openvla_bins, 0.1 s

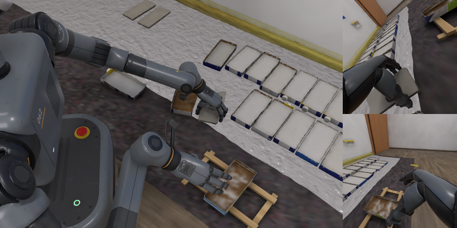R 113 165 995, 46 22 86, 73 45 -51, 96, tips 17 -13 122, 29 106 123, 6 107 125, -18 107 121. L 161 4 1402, 2 64 77, -96 -21 20, 82, tips 17 6 123, 28 -94 125, 6 -91 124, -13 -40 67. Camera 1095, 0 -64 -77

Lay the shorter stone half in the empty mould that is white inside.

128 128 128 128 128 128 255 128 128 128 128 128 128 128 128 128 128 128 128 128 128 128 128 128 128 168 128 124 128 128 130 128 128 130 128 128 128 128
